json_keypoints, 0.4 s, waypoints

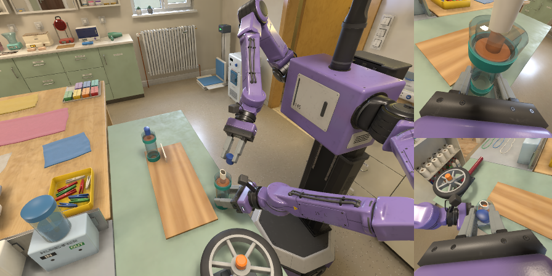R 486 77 193, 60 50 -62, 64 -77 0, 28. L 520 102 41, 57 -67 -48, -76 -65 0, 49. Base. Camera 706 544 658, -24 -76 -60, -95 32 -4
{"right": {"points": [414.1, 17.0, 267.7, 470.3, 95.8, 192.8, 501.5, 58.8, 192.8]}, "left": {"points": [451.4, 181.8, 98.2, 493.7, 79.4, 40.6, 546.4, 124.6, 40.7]}, "base": [0.0, 0.0, 0.000]}

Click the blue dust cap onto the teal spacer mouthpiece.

{"right": {"points": [435.2, 43.5, 265.5, 501.3, 112.7, 190.7, 523.2, 81.1, 190.7]}, "left": {"points": [451.5, 181.9, 96.8, 497.5, 82.9, 38.7, 542.7, 121.8, 38.7]}, "base": [0.1, 0.0, 0.000]}
